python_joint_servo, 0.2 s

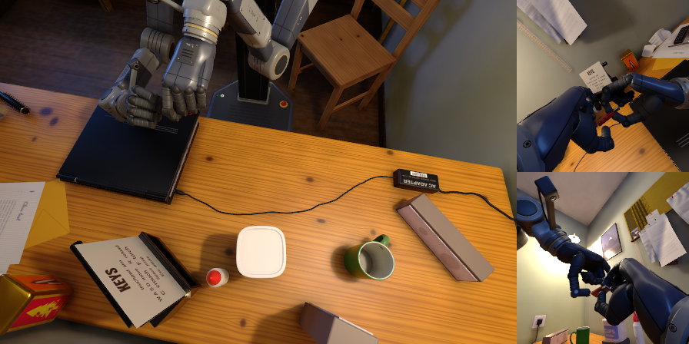R joints 24 33 -27 70 135 -63 -64, 568 -64 226, 12 99 -2, 44 -3 90, 0, tips 18 34 106, 19 54 108, 6 44 66, -10 40 59, -21 40 54. L joints -29 56 -5 89 -14 -96 16, 570 -51 220, 26 -4 -96, -95 18 -26, 21, tips 17 -22 107, 17 -72 108, 7 -44 70, -10 -40 62, -21 -39 56. Torso joints 446. Base. Camera 854 127 631, -39 -2 -92, -14 99 3
right.servo_j([0.416, 0.578, -0.464, 1.216, 2.354, -1.094, -1.123])
right.gripper.move(0.000)
right.move_thumb(0.018, 0.034, 0.106)
right.move_index(0.019, 0.054, 0.108)
right.move_middle(0.006, 0.044, 0.066)
right.move_ring(-0.010, 0.040, 0.059)
right.move_little(-0.021, 0.040, 0.054)
left.servo_j([-0.514, 0.985, -0.094, 1.554, -0.253, -1.672, 0.273])
left.gripper.move(0.021)
left.move_thumb(0.017, -0.022, 0.107)
left.move_index(0.017, -0.072, 0.108)
left.move_middle(0.007, -0.044, 0.070)
left.move_ring(-0.010, -0.040, 0.062)
left.move_little(-0.021, -0.039, 0.056)
torso.move(0.446)
base.move(0.000, 0.000, 0.000)

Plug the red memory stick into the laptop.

right.servo_j([0.568, 0.512, -0.630, 1.430, 2.164, -0.823, -0.624])
right.move_thumb(0.019, 0.043, 0.102)
right.move_index(0.021, 0.044, 0.102)
right.move_middle(0.006, 0.044, 0.064)
right.move_ring(-0.010, 0.041, 0.057)
right.move_little(-0.021, 0.041, 0.052)
left.servo_j([-0.515, 0.986, -0.094, 1.551, -0.253, -1.671, 0.274])
left.move_thumb(0.017, -0.022, 0.108)
left.move_index(0.017, -0.071, 0.108)
left.move_middle(0.007, -0.044, 0.074)
left.move_ring(-0.010, -0.040, 0.064)
left.move_little(-0.022, -0.040, 0.058)
torso.move(0.445)
